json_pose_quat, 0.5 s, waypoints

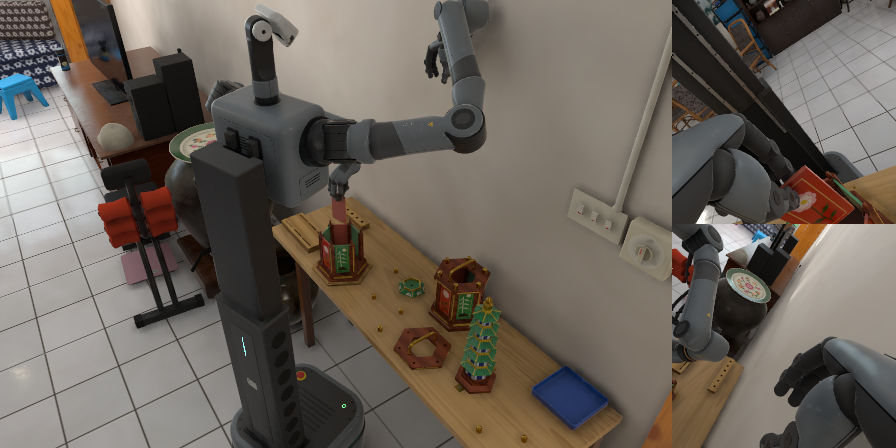R 520 -222 750, 1 -1 -100, 40 92 0, 38, tips 17 20 123, 26 74 125, 6 74 124, -13 40 67. L 362 48 313, 0 6 -100, 100 -8 -1, 0, tips 17 -39 124, 24 -55 124, 6 -54 125, -14 -42 57. Base. Camera -812 -994 1345, 60 54 -59, 65 -76 -4
{"right": {"position": [0.520, -0.222, 0.750], "rotation": [0.004, 0.205, 0.979, -0.003], "gripper": 0.038, "thumb": [0.017, 0.020, 0.123], "index": [0.026, 0.074, 0.125], "middle": [0.006, 0.074, 0.124], "ring": [-0.013, 0.040, 0.067]}, "left": {"position": [0.362, 0.048, 0.313], "rotation": [0.025, -0.735, -0.677, -0.020], "gripper": 0.000, "thumb": [0.017, -0.039, 0.124], "index": [0.024, -0.055, 0.124], "middle": [0.006, -0.054, 0.125], "ring": [-0.014, -0.042, 0.057]}, "base": [0.000, 0.000, 0.000]}

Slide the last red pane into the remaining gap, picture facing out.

{"right": {"middle": [0.006, 0.073, 0.124], "ring": [-0.013, 0.040, 0.066]}, "left": {"position": [0.361, 0.003, 0.311], "rotation": [0.040, -0.928, -0.371, -0.008], "thumb": [0.019, -0.054, 0.118], "index": [0.023, -0.048, 0.122], "middle": [0.006, -0.045, 0.120], "ring": [-0.014, -0.043, 0.056]}}
